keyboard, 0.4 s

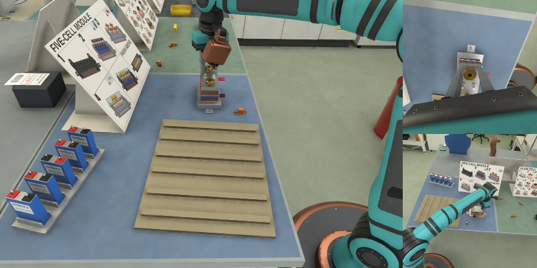R 36 439 869, 0 100 0, 94 0 35, 35. Base. Camera 541, 1 65 76, 100 -2 0

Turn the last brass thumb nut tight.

> f1 e5 x19
